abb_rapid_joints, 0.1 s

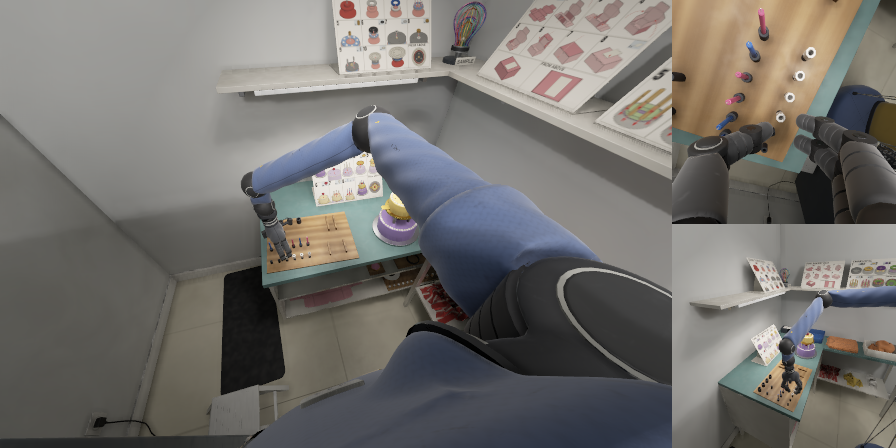R joints 86 22 -116 85 -69 2 -31, 769 -117 87, -11 -6 -99, -99 -7 11, 28, tips 0 -26 176, 15 25 178, -15 24 178. Torso joints 913. Base. Camera 130 -42 909, 60 -33 -73, -48 -88 0
MoveAbsJ [85.8,22.1,-115.6,85.0,-68.6,2.2,-30.6], vmax, fine, tool0;
g_MoveTo 27.7;
Set_thumb [0.0,-25.8,176.4];
Set_index [15.2,24.7,178.0];
Set_middle [-15.2,24.2,178.2];
Set_torso [913.5];
Set_base [0.0,0.0,0.0];

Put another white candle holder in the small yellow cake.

MoveAbsJ [84.4,21.8,-115.8,83.8,-67.2,1.1,-31.2], vmax, fine, tool0;
g_MoveTo 28.4;
Set_thumb [0.0,-26.2,176.2];
Set_index [15.2,24.6,178.1];
Set_middle [-15.2,24.5,178.3];
